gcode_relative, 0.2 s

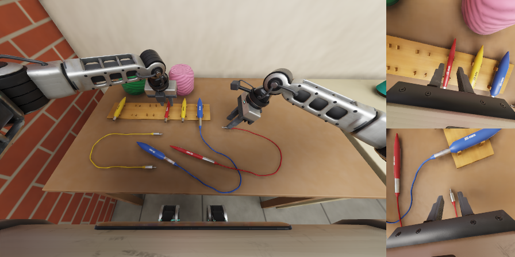R 438 -149 49, 5 41 -91, 99 -15 -1, 34. L 541 117 54, 26 -1 -96, -3 -100 0, 31. Base. Head 0 54. Camera 113 0 451, 59 0 -81, 0 -100 0

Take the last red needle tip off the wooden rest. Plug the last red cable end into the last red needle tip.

T1 G91 G1 X-0.2 Y-2.3 Z-1.0 A0.1 B-0.4 C1.8 S33.9
